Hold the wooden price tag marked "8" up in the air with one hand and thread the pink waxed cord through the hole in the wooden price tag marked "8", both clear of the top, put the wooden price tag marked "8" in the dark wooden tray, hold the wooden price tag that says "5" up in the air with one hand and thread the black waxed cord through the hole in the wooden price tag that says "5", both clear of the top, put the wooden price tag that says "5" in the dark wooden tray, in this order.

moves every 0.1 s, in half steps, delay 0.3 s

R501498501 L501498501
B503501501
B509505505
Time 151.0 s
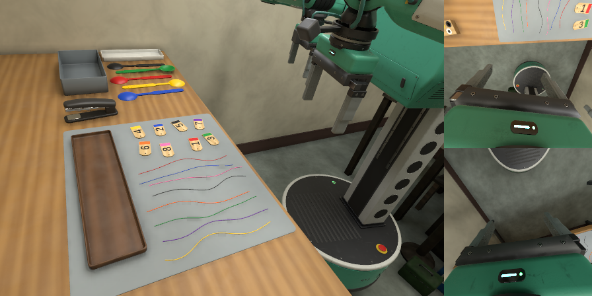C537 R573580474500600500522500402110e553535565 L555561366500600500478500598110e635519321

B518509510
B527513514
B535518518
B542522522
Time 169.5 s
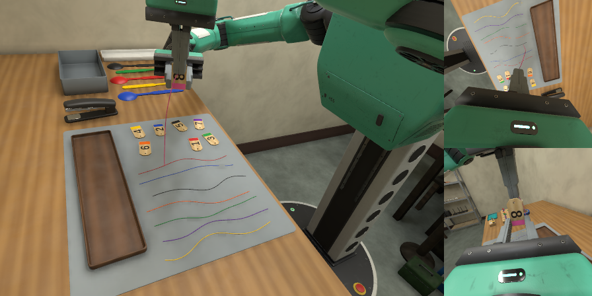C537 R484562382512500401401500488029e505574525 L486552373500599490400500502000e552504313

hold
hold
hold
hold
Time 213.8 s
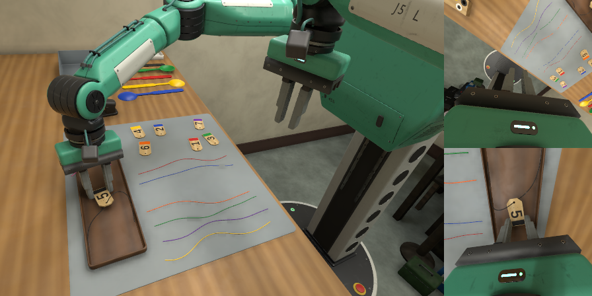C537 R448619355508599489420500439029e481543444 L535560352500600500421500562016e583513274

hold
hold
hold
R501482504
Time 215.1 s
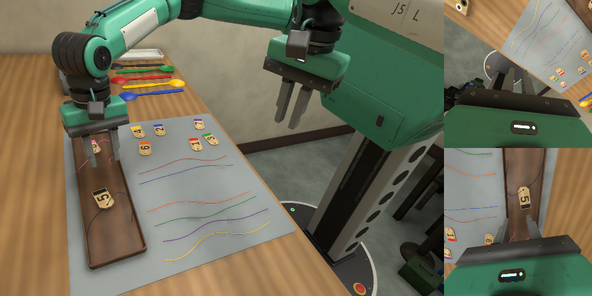C537 R452598365507599489420499440037e479529462 L535560352500600500421500562016e583513274

R540448550
R528464537
R515482519
R505492506
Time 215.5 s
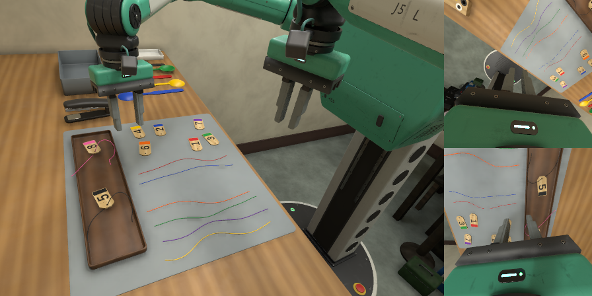C537 R462585379507599489420499440037e480523478 L535560352500600500421500562016e583513274

R503498500500500500500
hold
hold
hold
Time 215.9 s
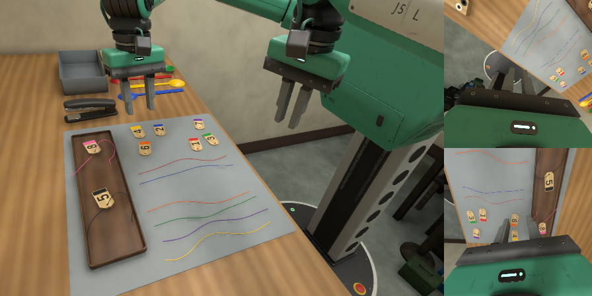C537 R464581383508599489420500440037e480522480 L535560352500600500421500562016e583513274

R503498500
hold
hold
hold
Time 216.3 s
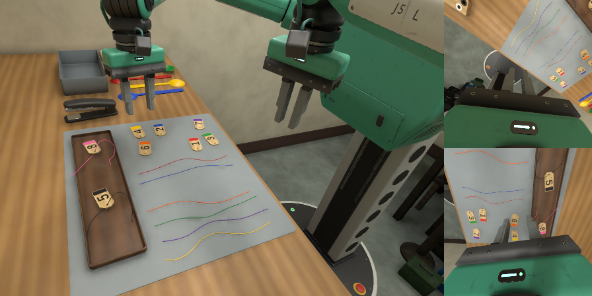C537 R465581383508599489420500440037e480522480 L535560352500600500421500562016e583513274

hold
hold
hold
hold
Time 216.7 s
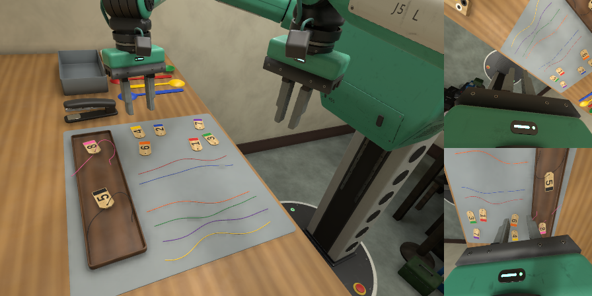C537 R465581383508599489420500440037e480522480 L535560352500600500421500562016e583513274

done
